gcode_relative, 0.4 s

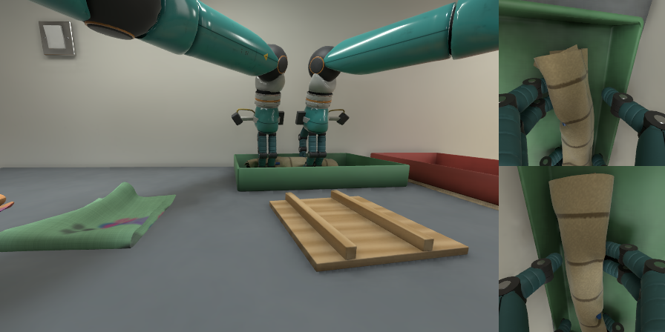R 739 -157 34, 35 3 -94, -93 -11 -35, 44, tips 0 -31 146, 12 30 147, -12 31 146. L 727 -37 33, 34 3 -94, 93 10 34, 46, tips 0 31 145, 12 -33 146, -12 -31 146. Base. Head 0 10. Camera 180 0 114, 98 0 -17, 0 -100 0

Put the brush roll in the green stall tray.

T1 G91 G1 X-0.2 Y0.2 Z6.5 A0.0 B0.0 C0.0 S46.2
T2 G91 G1 X-0.4 Y-0.2 Z6.5 A0.0 B0.0 C0.0 S49.7
T2 M100 (thumb) 0.0 1.1 0.1
